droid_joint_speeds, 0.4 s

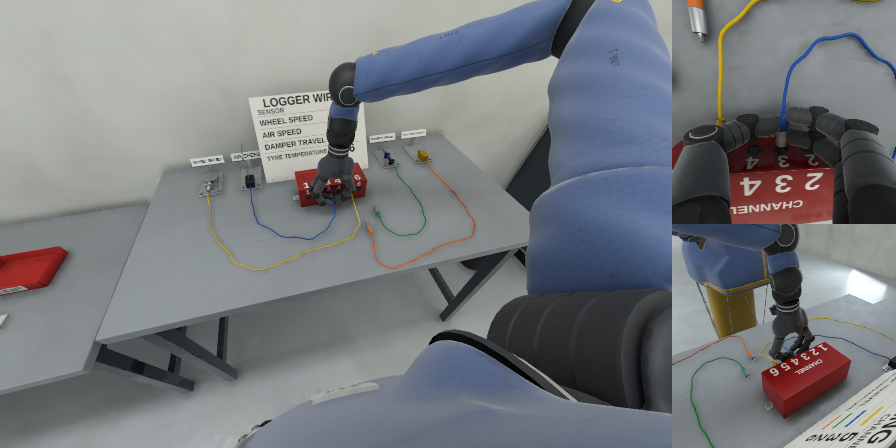R joints 114 48 -121 117 -65 12 75, 680 -242 893, 0 14 -99, 13 98 14, 6, tips 0 -16 158, 15 11 160, -15 13 160. Torso joints 621. Camera 129 -36 1435, 62 -25 -74, -38 -93 0

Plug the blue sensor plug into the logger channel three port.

[-0.01, -0.02, 0.00, -0.06, 0.00, 0.02, -0.04, 1.00, 0.000, 0.000, 0.000, 0.000, 0.000, 0.000, 0.000, 0.000, 0.000, 0.000]
